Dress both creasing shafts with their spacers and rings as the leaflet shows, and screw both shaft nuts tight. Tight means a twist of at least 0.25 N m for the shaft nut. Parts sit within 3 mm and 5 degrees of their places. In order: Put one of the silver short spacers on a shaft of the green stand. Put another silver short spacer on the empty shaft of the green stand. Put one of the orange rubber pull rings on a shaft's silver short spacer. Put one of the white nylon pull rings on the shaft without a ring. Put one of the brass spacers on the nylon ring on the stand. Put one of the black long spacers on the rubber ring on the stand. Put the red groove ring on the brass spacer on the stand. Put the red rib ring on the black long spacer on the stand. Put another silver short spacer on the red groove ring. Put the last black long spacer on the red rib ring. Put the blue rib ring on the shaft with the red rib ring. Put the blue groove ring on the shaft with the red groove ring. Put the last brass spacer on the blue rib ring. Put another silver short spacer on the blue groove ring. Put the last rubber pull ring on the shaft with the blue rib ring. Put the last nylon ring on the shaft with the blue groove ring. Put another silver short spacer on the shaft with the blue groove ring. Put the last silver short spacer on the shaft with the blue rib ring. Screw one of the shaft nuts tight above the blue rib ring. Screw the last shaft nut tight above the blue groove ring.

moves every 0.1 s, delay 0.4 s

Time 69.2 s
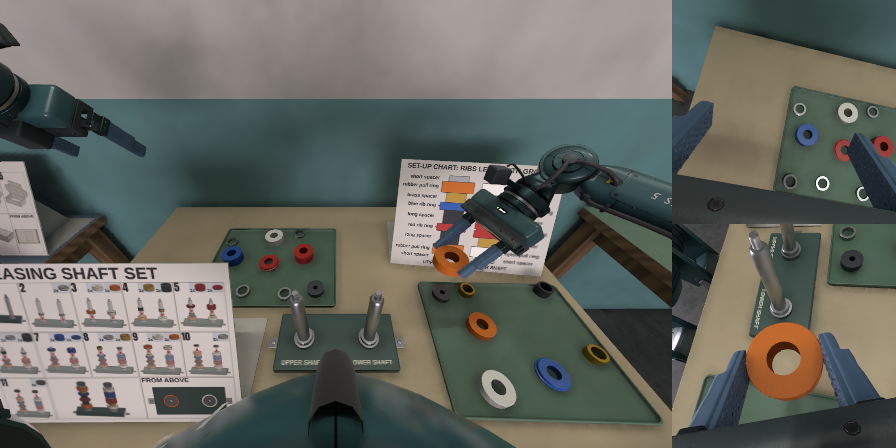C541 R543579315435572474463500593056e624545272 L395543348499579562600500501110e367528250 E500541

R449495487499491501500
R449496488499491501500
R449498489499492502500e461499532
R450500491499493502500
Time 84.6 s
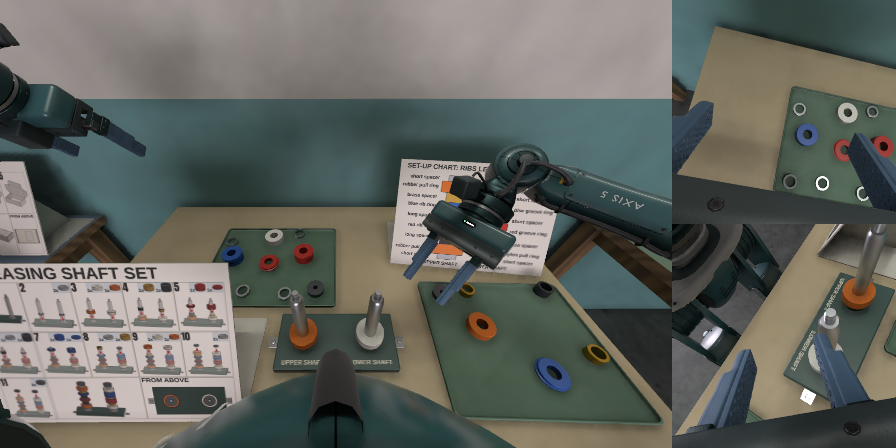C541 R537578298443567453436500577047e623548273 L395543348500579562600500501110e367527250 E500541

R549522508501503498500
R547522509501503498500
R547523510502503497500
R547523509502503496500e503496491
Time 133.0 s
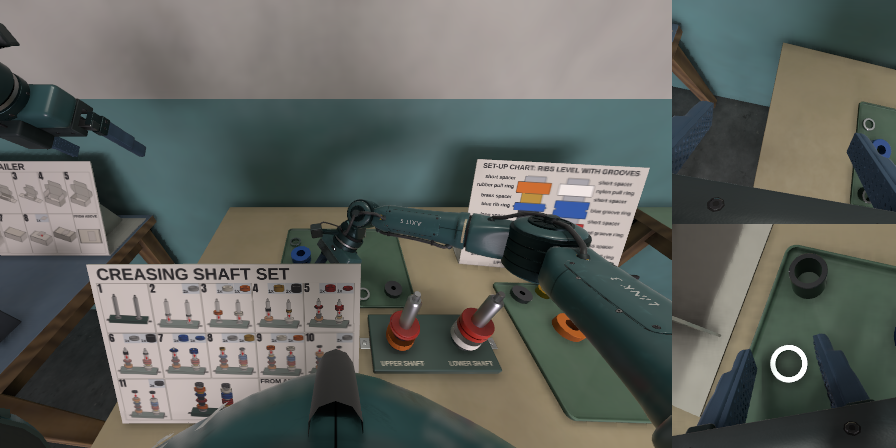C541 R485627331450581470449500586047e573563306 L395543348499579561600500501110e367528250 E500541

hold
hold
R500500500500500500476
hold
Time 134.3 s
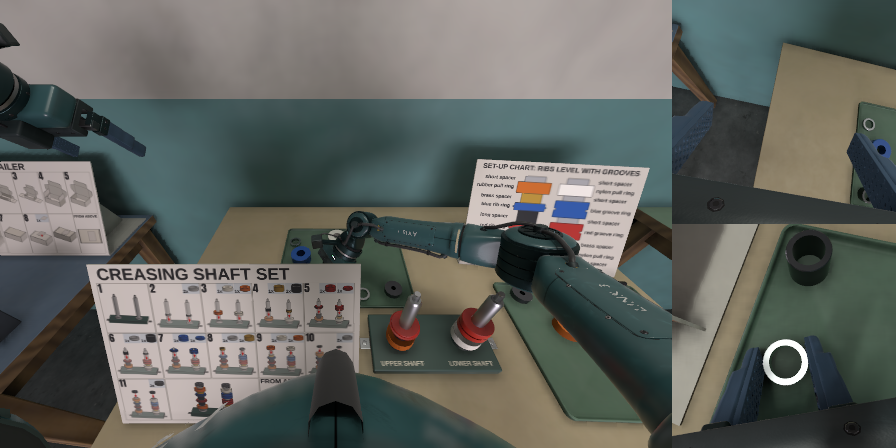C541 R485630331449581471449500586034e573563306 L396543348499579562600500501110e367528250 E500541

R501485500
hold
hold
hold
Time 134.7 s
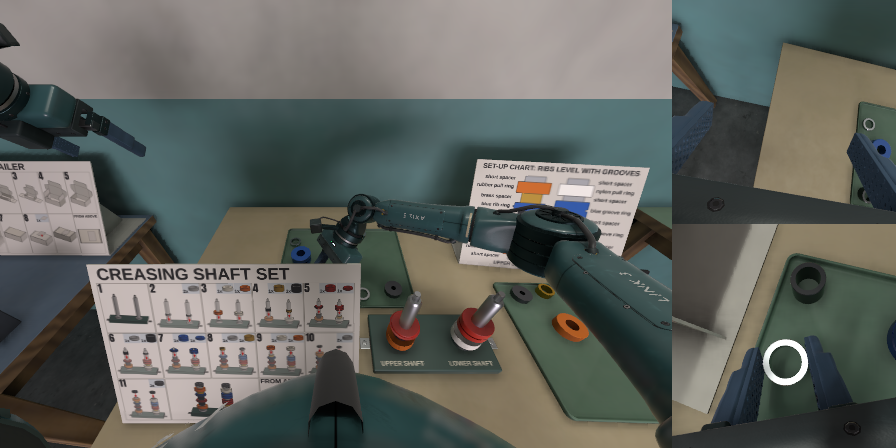C541 R486617331450581471449500586034e576557308 L395543348499579562600500501110e367528250 E500541

R510488497500500501500
R521476495499499501500
R533469492499497502500
R540469488498495502500
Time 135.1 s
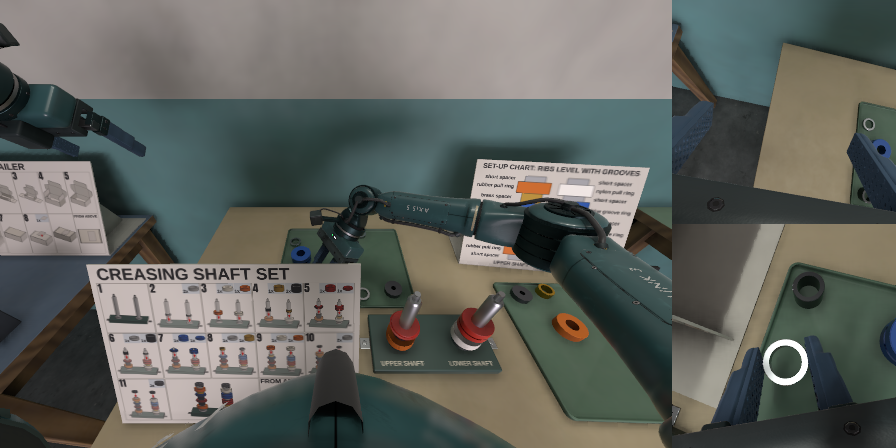C541 R486614332450581470449500586034e576556308 L395543348499579562600500501110e367528250 E500541

R544470486498494502500
R545471485498493502500
R546473483498493502500e535487479
R546475481498493502500e533488477
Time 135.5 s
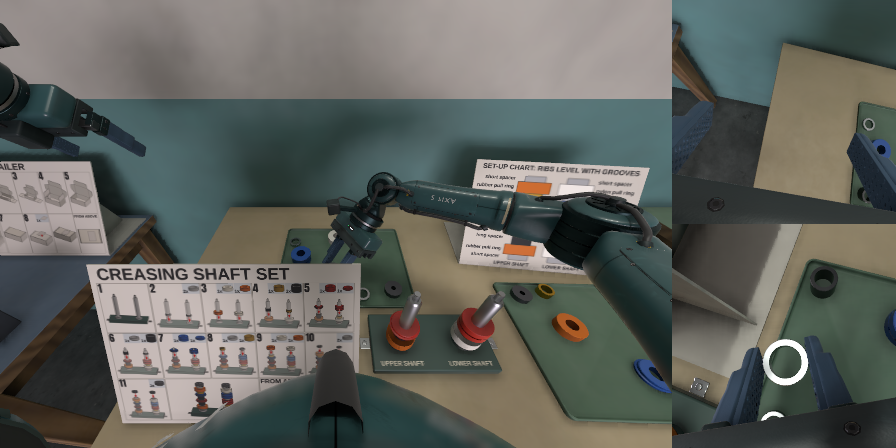C541 R499603328449580468446499584034e589551304 L395543348500579562600500501110e367528250 E500541

R546476480498494501500e533488474
R547478479499495501500
R547480478500496500500
R547480478500497499500
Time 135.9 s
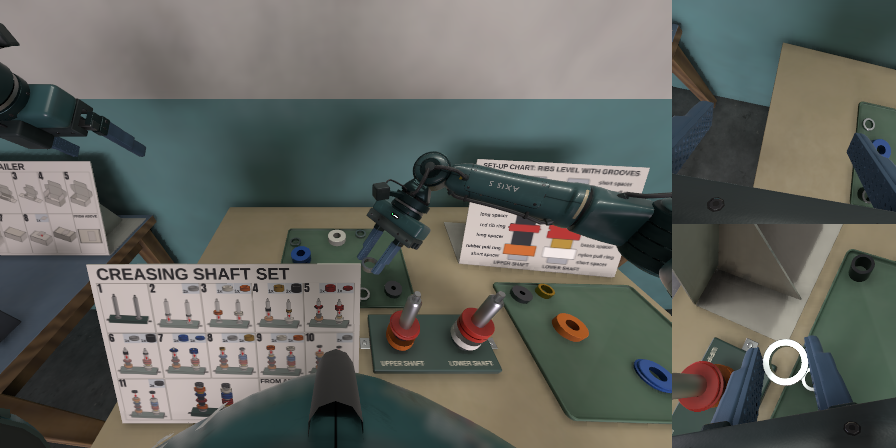C541 R519591321450577461438499579034e605547295 L395543348500579562600500501110e367528250 E500541

R548482477500498498500
R547484478501499497500
R547488479502500497500e522492459
R544492480501501498500
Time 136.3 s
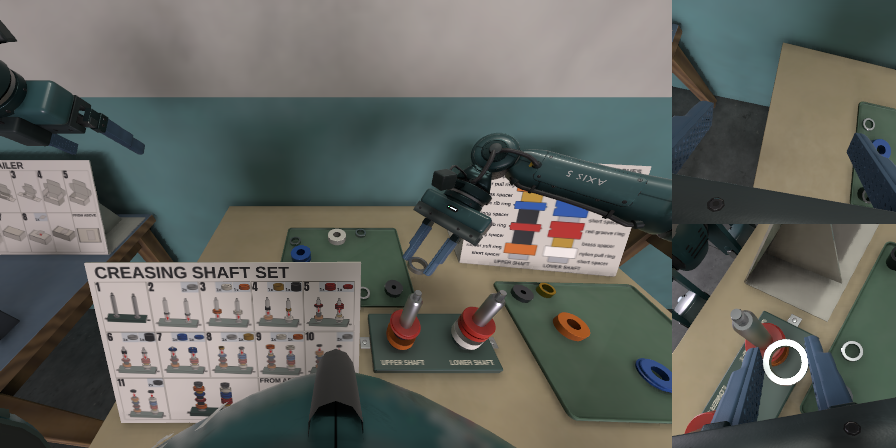C541 R540581312452578459434499575034e619542281 L396542348500579562600500501110e367527251 E500541

R535503485501502499500
R522513491500501499500
R511511496
R503504499
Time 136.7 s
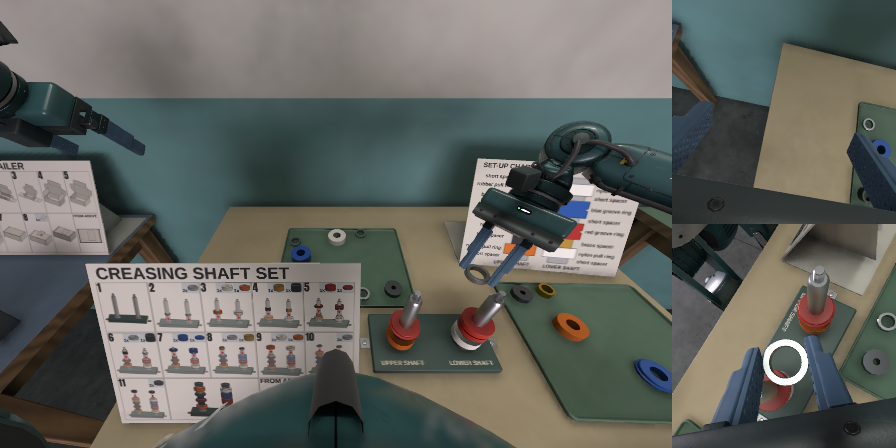C541 R560576303455580461434499575034e628540264 L395543348500579562600500501110e367527250 E500541

hold
hold
R500507500
R500513500
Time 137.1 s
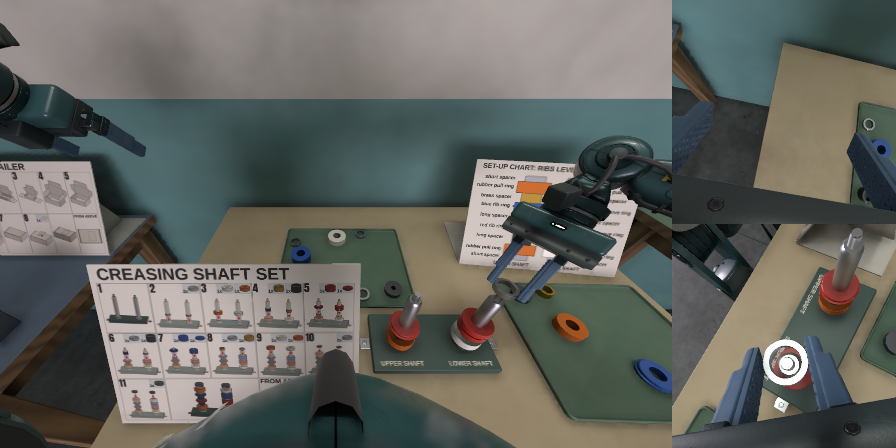C541 R566580301455581462435500576034e630540258 L395543348499579561600500501110e367528250 E500541

R500516500500500499500
R500516500
R500517499
R501518500
R501524500
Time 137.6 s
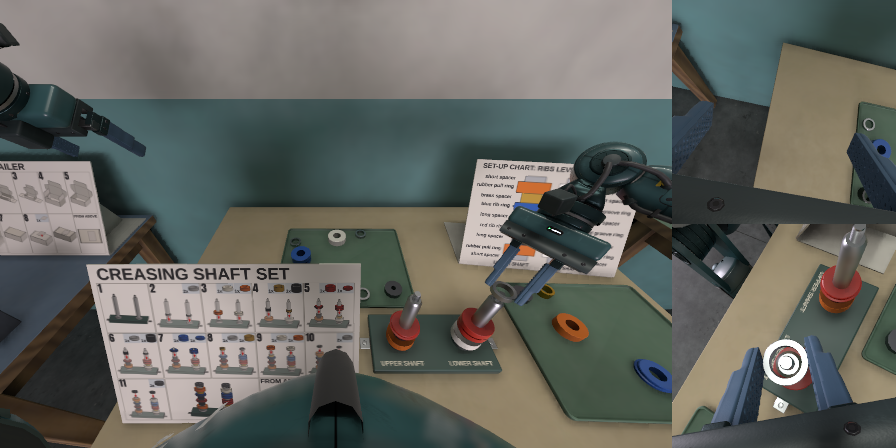C541 R566584301455581461435500576034e630541258 L395543348499579562600500501110e367528250 E500541

R500530500
R500531500
R500528500501500500500
R500521500
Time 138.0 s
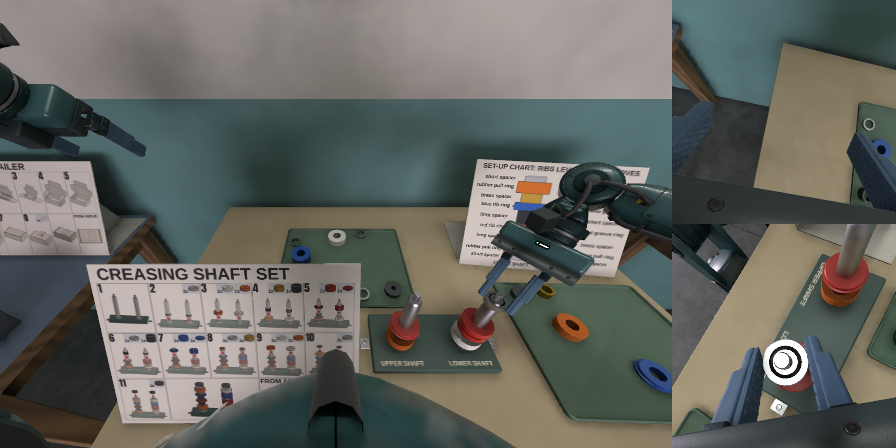C541 R566591301455581461435500576034e630543258 L395543348499579562600500501110e367527250 E500541

R501514500
R501507500
hold
hold
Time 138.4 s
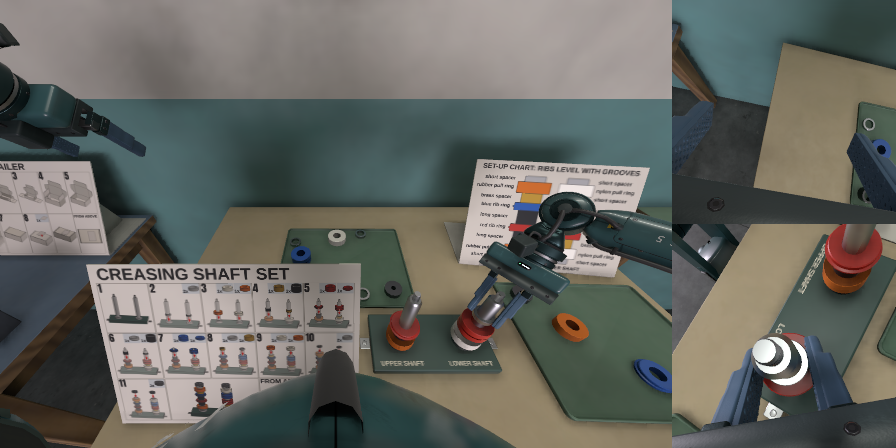C541 R566604300455581462435500576034e630546259 L395543348499579562600500501110e367527250 E500541

R501502500500500499514
hold
R500501500
hold
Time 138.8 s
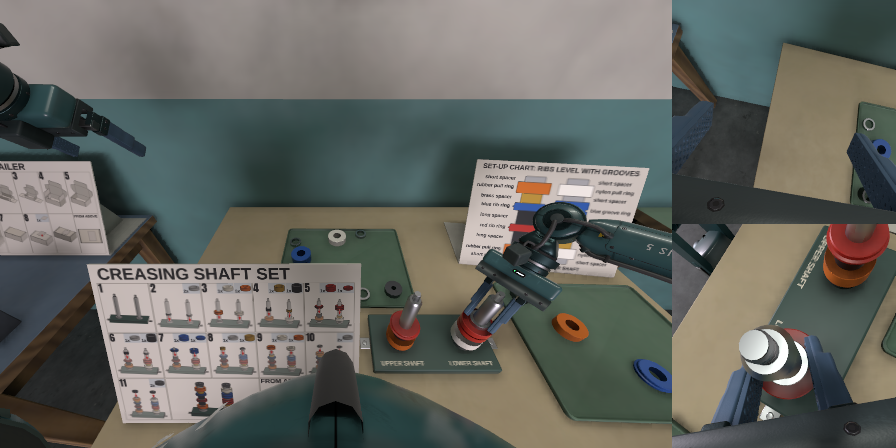C541 R566606301455581462435500576034e630546259 L396543348500579562600500501110e367528250 E500541

R500498500
R501485502
R503468503
R503454502e502487497
R499448502500500501500e501486500
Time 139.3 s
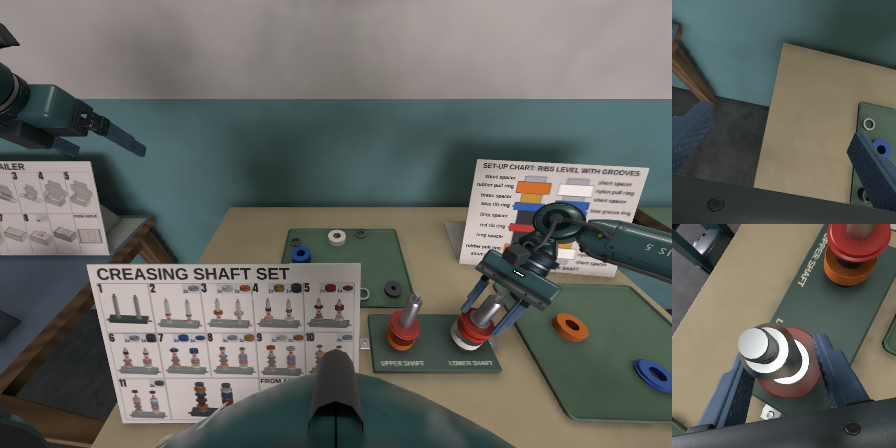C541 R566607301456581462435500576048e630546259 L395543348499579562600500501110e367528250 E500541

R491450504
R482458506499500501500
R467472512497500502500
R454487517496501504500
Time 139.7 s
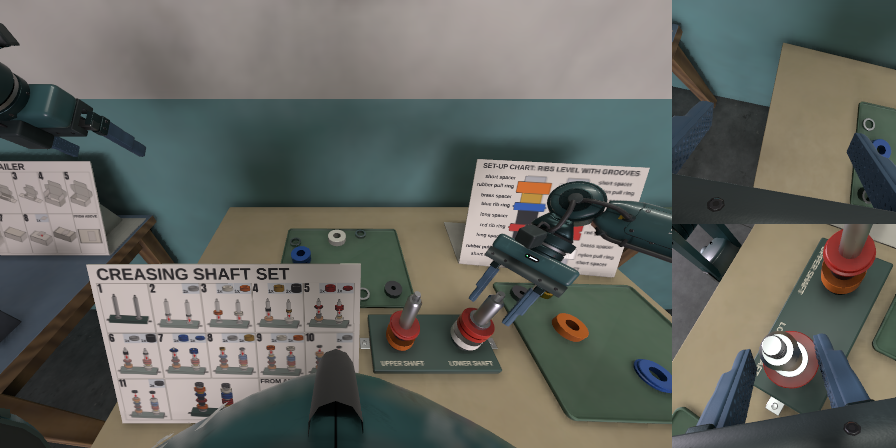C541 R567592302456581462435500576048e630542258 L396543348499579562600500501110e367528250 E500541

R446495519496501505500
R446499518496501505500e476501541
R447503518496501506500e473502539
R447506518496501506500
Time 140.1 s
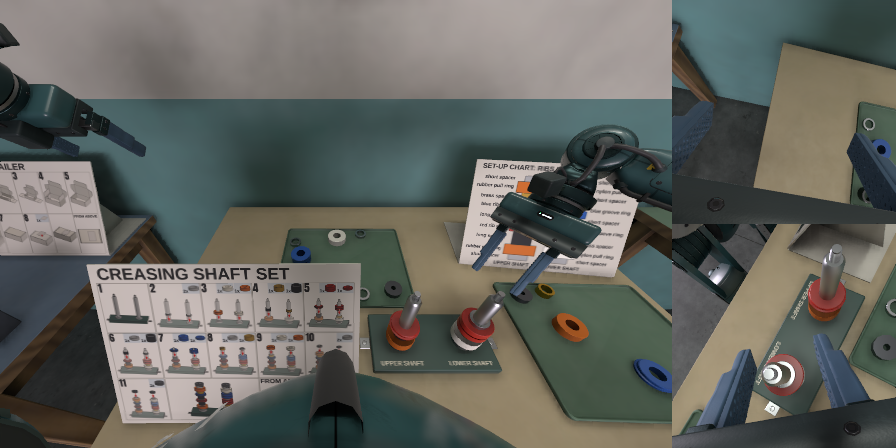C541 R556576305454579461435500576048e626540270 L395543348499579562600500501110e367528250 E500541

R447510518496500505500
R448513517497500504500
R449517516499499503500
R451520516500498501500
